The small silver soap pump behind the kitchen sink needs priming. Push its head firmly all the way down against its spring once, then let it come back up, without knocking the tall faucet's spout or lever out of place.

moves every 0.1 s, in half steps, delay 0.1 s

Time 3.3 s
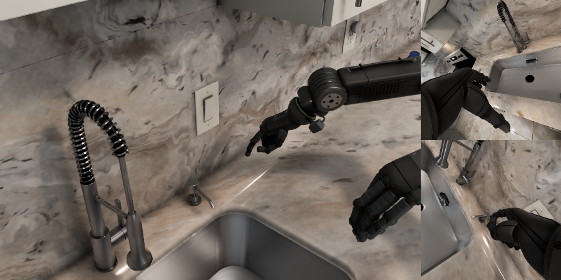C532 R527644459496600502405496531000t528566580i524592602m504534554r492531549l482532545e624594449 L553591347500600500600500503081t513510603i518411604m503410605r489410602l476412586e619569288

R391566544502520507500
R397564540503520505500
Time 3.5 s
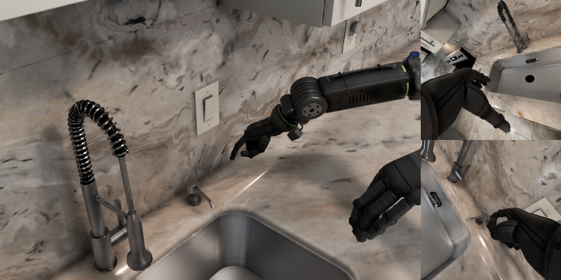C532 R518650462495600502407494537000t528566580i524592602m504534554r492531549l482532545e614596447 L553591347500600500600500503081t513510603i518411604m503410605r489410602l476412586e619568288

R407562535503518505500
R424554526503516505500
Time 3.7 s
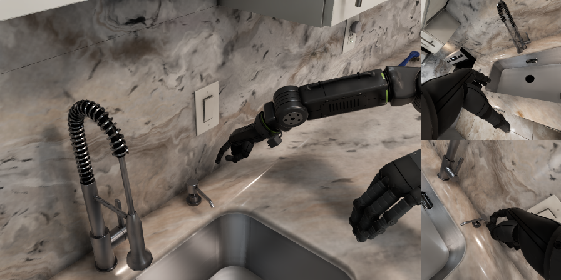C532 R510655466494600503409494542000t528566580i524592602m504534554r492531549l482532545e605599445 L553591347500600500600500503081t513510603i518411604m503410605r489410602l476412586e620568288

R443546519503512505500
R465532512501508504500
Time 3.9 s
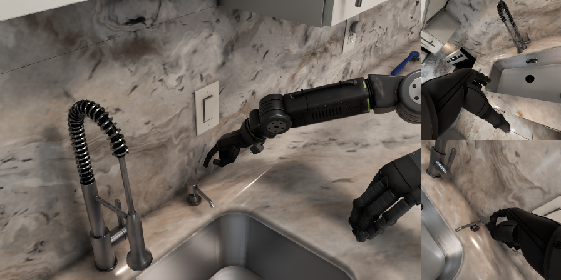C532 R503660468494600504411493545000t528566580i524592602m504534554r492531549l482532545e599602444 L553591347500600500600500503081t513510603i518411604m503410605r489410602l476412586e620568288

R481516506
hold
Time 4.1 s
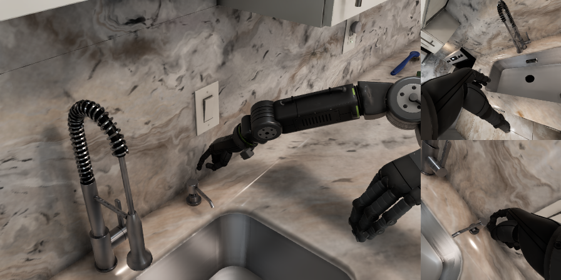C532 R500663469493600504412492547000t528566580i524592602m504534554r492531549l482532545e597604443 L553591347500600500600500503081t513510603i518411604m503410605r489410602l476412586e620568288

hold
hold
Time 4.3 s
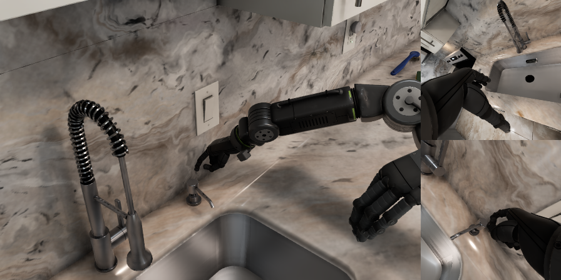C532 R500663470492600504412492548000t528566580i524592602m504534554r492531549l482532545e596604443 L554591347500600500600500503081t513510603i518411604m503410605r489410602l476412586e620568288

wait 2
R503496497
R504494495
hold
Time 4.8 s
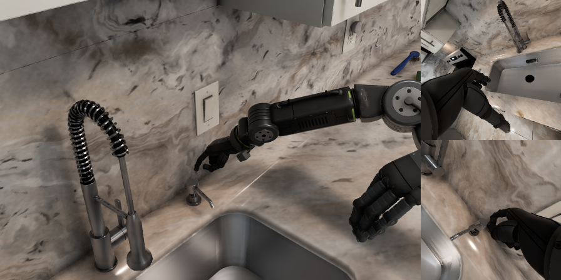C532 R500663469492600504412491548000t528566580i524592602m504534554r492531549l482532545e596604443 L553591347500600500600500503081t513510603i518411604m503410605r489410602l476412586e620568288

hold
hold
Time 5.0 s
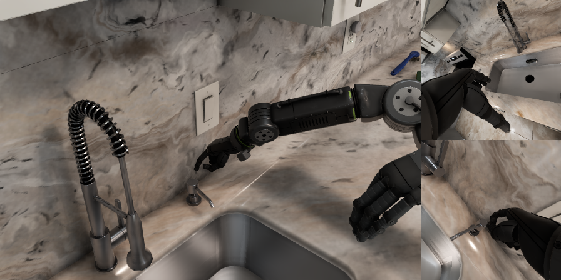C532 R500663469492600504412491548000t528566580i524592602m504534554r492531549l482532545e596604443 L554591347500600500600500503081t513510603i518411604m503410605r489410602l476412586e620568288

R503500499
R498508506
R492518512
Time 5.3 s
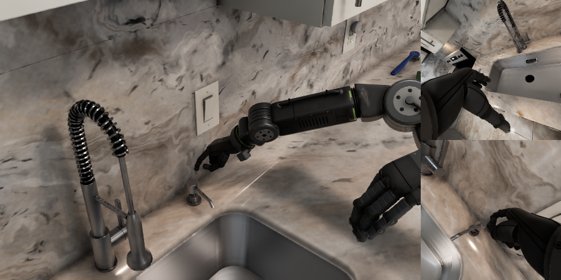C532 R500663469492600504412491548000t528566580i524592602m504534554r492531549l482532545e596604443 L554591347500600500600500503081t513510603i518411604m503410605r489410602l476412586e620568288

R489534515
R489546513502502501500
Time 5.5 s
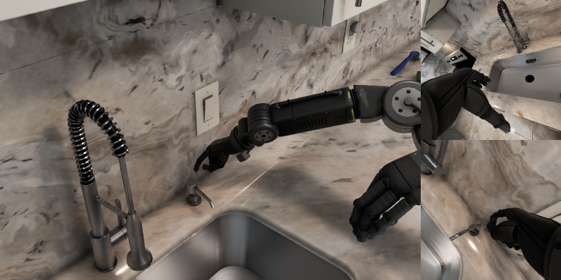C532 R499664470492600504412491547000t528566580i524592602m504534554r492531549l482532545e595606443 L554591347500600500600500503081t513510603i518411604m503410605r489410602l476412586e620568288

R493550508
R497546503
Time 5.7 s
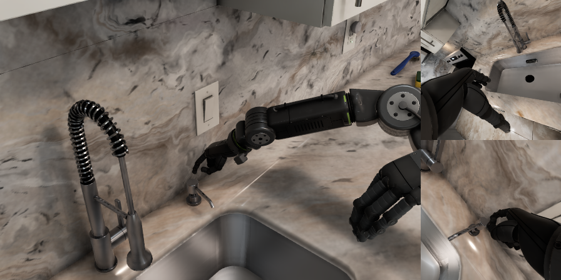C532 R498668472492600504413491548000t528566580i524592602m504534554r492531549l482532545e593608443 L553591348500600500600500503081t513510603i518411604m503410605r489410602l476412586e620568288

R503540499
R503532497500500500500
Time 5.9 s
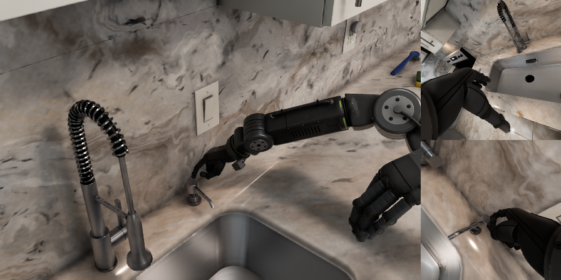C532 R497672472492600504413491548000t528566580i524592602m504534554r492531549l482532545e592610443 L553591348500600500600500503081t513510603i518411604m503410605r489410602l476412586e620568288

R505528497
R505526497
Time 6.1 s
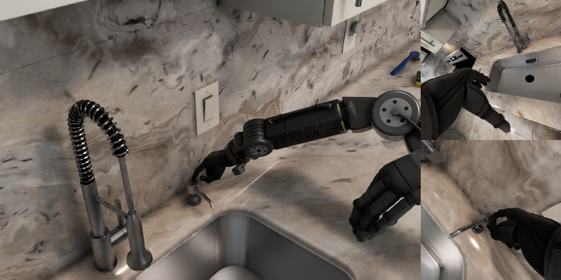C532 R497675472492600505413491548000t528566580i524594601m504534554r492531549l482532545e592610443 L554591347500600500600500503081t513510603i518411604m503410605r489410602l476412586e620568288

R505528497i500498501
R503530499i500496501
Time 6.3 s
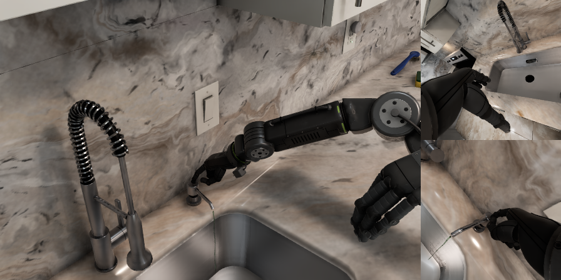C532 R498676472491600505413490548000t528566580i524595601m504534554r492531549l482532545e591611443 L554591347500600500600500503081t513510603i518411604m503410605r489410602l476412586e619568288

R503530499
R503532499i500494502
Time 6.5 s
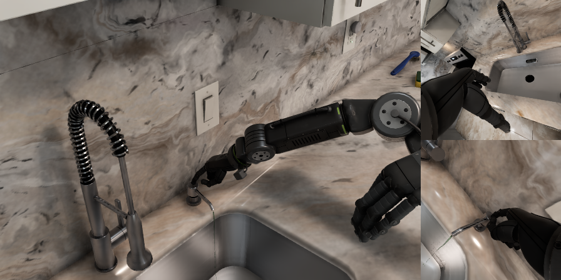C532 R498677472490599505413489548000t528566580i524596600m504534554r492531549l482532545e591611443 L554591347500600500600500503081t513510603i518411604m503410605r489410602l476412586e619568288

R503530499i500493503
R503530499
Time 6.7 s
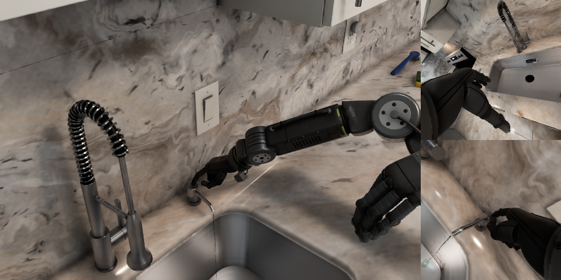C532 R498678472489599505413488548000t528566580i524597599m504534554r492531549l482532545e591611443 L554591347500600500600500503081t513510603i518411604m503410605r489410602l476412586e619568288

R502530501i501491504
R502532501i501489505
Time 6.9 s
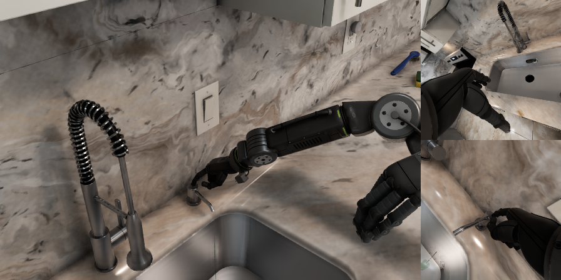C532 R498679472488599505413487548000t528566580i524599599m504534554r492531549l482532545e591611443 L555591347500600500600500503081t513510603i518411604m503410605r489410602l476412586e619568288

Ri501488505
Ri500486506
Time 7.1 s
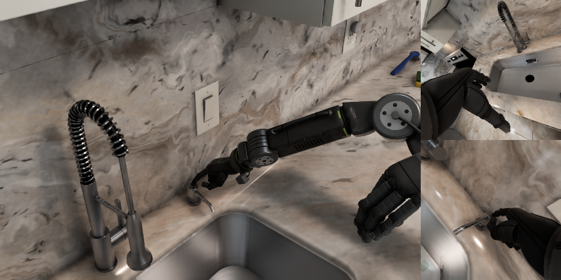C532 R498679472487599505413486548000t528566580i524600599m504534554r492531549l482532545e591611443 L555591347500600500600500503081t513510603i518411604m503410605r489410602l476412586e619569288

hold
Ri500485506
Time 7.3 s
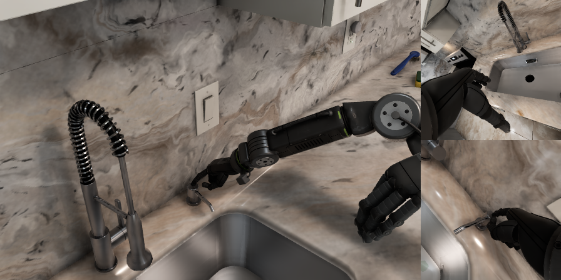C532 R498679471487599506413486548000t528566580i524600599m504534554r492531549l482532545e591611443 L555591347500600500600500503081t513510603i518411604m503410605r489410602l476412586e619569288

R500530500i500484506
Ri500483506
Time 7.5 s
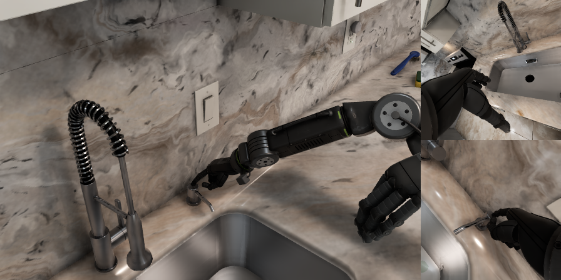C532 R498679471487599506413486548000t528566580i524599599m504534554r492531549l482532545e591611443 L555591347500600500600500503081t513510603i518411604m503410605r489410602l476412586e619569288

Ri500482506
Ri500481507
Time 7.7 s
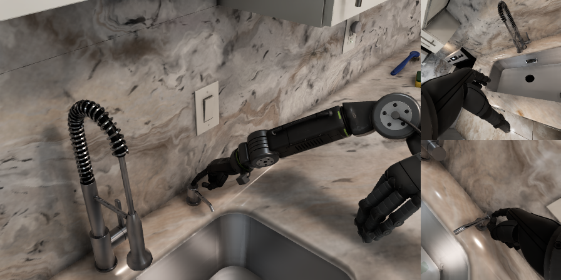C532 R498679471487599506413486548000t528566580i524599599m504534554r492531549l482532545e591611443 L555591347500600500600500503081t513510603i518411604m503410605r489410602l476412586e619569288

Ri500480507
Ri500479507
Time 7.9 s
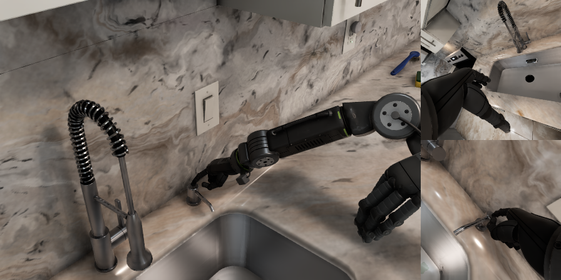C532 R498679471486599506414485548000t528566580i524599599m504534554r492531549l482532545e591611443 L555591347500600500600500503081t513510603i518411604m503410605r489410602l476412586e619569288

Ri501479506
Ri501478506
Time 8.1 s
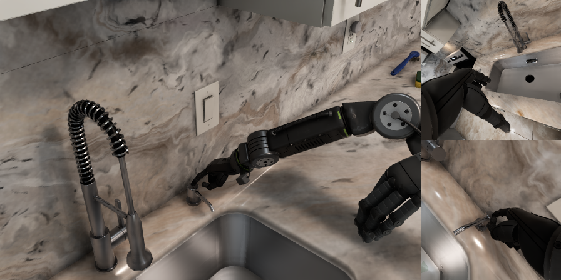C532 R498679471486599506414485548000t528566580i524598599m504534554r492531549l482532545e591611443 L555591347500600500600500503081t513510603i518411604m503410605r489410602l476412586e619569288

Ri501477506
R502530501i500475507
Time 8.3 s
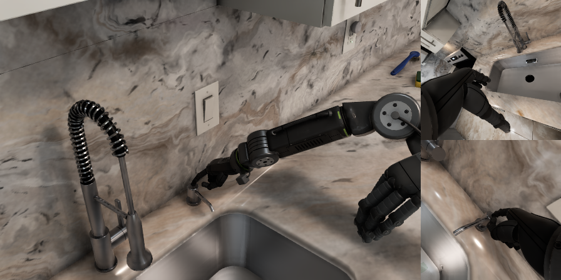C532 R498679472486599506414485548000t528566580i524598599m504534554r492531549l482532545e591611443 L555591347500600500600500503081t513510603i518411604m503410605r489410602l476412586e619569288

R502520501
R503506499i500474507e498504499
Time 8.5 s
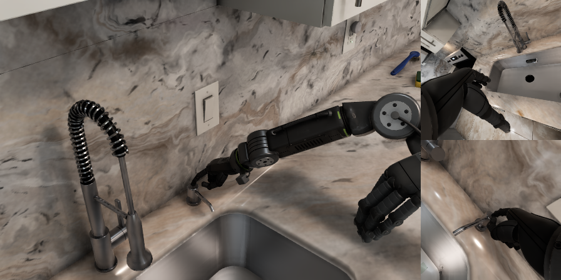C532 R498679472486599506414485548000t528566580i525597600m504534554r492531549l482532545e591611443 L555591347500600500600500503081t513510603i518411604m503410605r489410602l476412586e619569288

R503486499i500476506
R505468497i499475506
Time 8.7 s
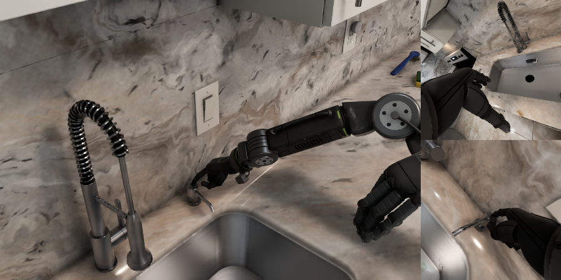C532 R498678472487599505413486548000t528566580i525594601m504534554r492531549l482532545e591610442 L554591347500600500600500503081t513510603i518411604m503410605r489410602l476412586e619569288

R510452495i499476505
R516440490
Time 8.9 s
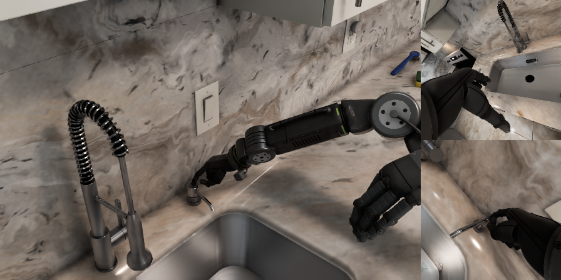C532 R497675472489599505413488548000t528566580i526588603m504534554r492531549l482532545e592609443 L553591348500600500600500503081t513510603i518411604m503410605r489410602l476412586e619569288

R531430483i498486502
R543420476i500501500
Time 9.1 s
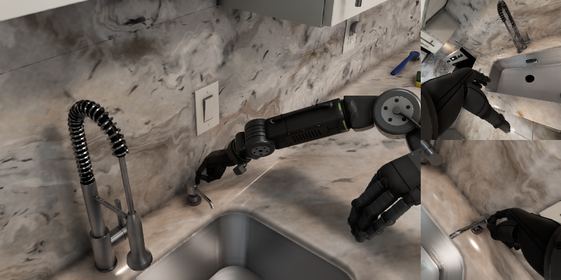C532 R498671472491599505413490548000t528565580i524573606m504534554r492531549l482532545e594607443 L553591347500600500600500503081t513510603i518411604m503410605r489410602l476412586e619569288

R561420467i499512497
R575424457i501517496e580446512
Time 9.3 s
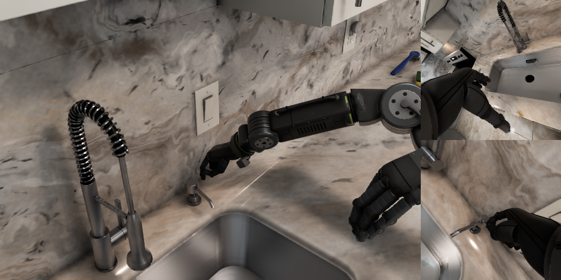C532 R502665470492600504413491548000t528565580i524574606m504534554r492531549l482532545e599602443 L554591348500600500600500503081t513510603i518411604m503410605r489410602l476412586e620569288

R587434453i500515496e591450513
R593444448e596464521
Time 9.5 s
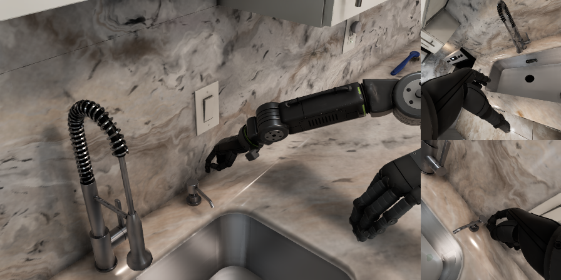C532 R507659467492600504413491548000t528566580i524586604m504534554r492531549l482532545e606597444 L554591347500600500600500503081t513510603i518411604m503410605r489410602l476412586e620569288

R590456451i499504499e591472517
R583464453
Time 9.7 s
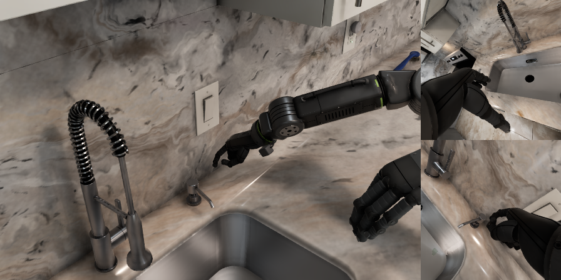C532 R515654463492600505413491548000t528566580i524591602m504534554r492531549l482532545e614595446 L554591347500600500600500503081t513510603i518411604m503410605r489410602l476412586e619569288

R569474462i500501500
R555480467
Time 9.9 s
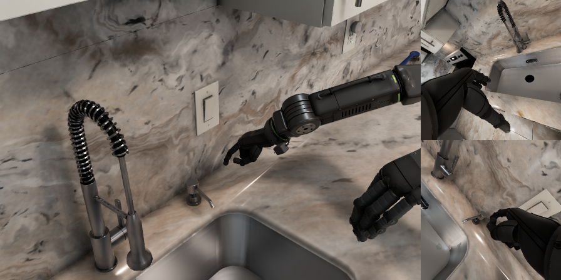C532 R521652459492600505413490548000t528566580i524592602m504534554r492531549l482532545e620593446 L554591348500600500600500503081t513510603i518411604m503410605r489410602l476412586e619569288

R537488478
hold
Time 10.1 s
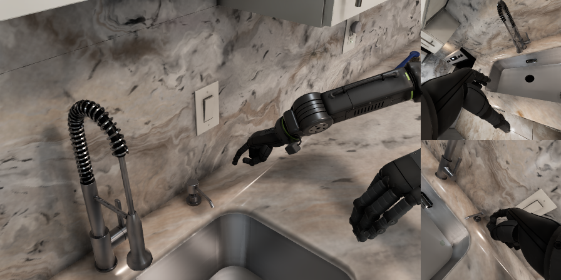C532 R525650457492600505413490548000t528566580i524592602m504534554r492531549l482532545e624592446 L554591347500600500600500503081t513510603i518411604m503410605r489410602l476412586e619569288

hold
hold
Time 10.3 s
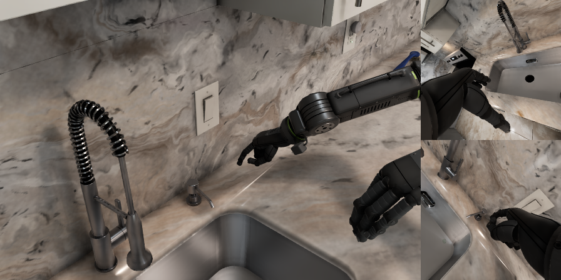C532 R526650456492600504413491548000t528566580i524592602m504534554r492531549l482532545e624591446 L554591347500600500600500503081t513510603i518411604m503410605r489410602l476412586e619569288

R503498497
hold
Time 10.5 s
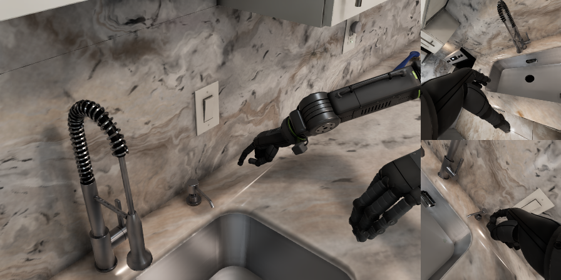C532 R527650456492600504413491548000t528566580i524592602m504534554r492531549l482532545e624591446 L553591348500600500600500503081t513510603i518411604m503410605r489410602l476412586e619569288

hold
hold
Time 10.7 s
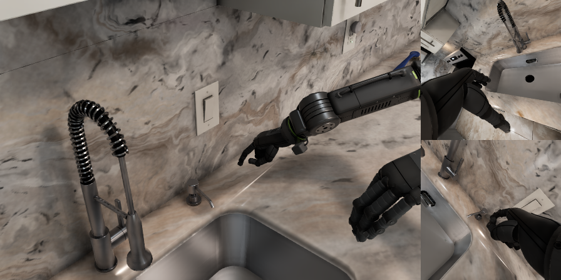C532 R527650456492600504413491548000t528566580i524592602m504534554r492531549l482532545e625591446 L554591347500600500600500503081t513510603i518411604m503410605r489410602l476412586e619569288

hold
hold
